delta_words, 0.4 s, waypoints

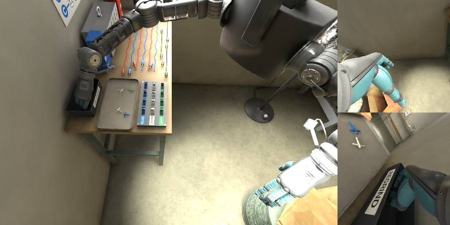R -362 680 431, -38 93 -1, 2 -1 -100, 5, tips 18 32 106, 18 62 107, 7 43 73, -10 40 65. L 340 513 65, 0 100 0, 79 0 62, 96, tips 15 12 123, 21 -106 124, 4 -106 125, -13 -107 122. Camera 700, 5 87 50, 100 -5 0

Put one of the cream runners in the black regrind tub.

R right 16 up 52 away 14 tipnear 1 cw 3 tipright 3 open 1t500500500i500500500m500500501r500501501 L right 0
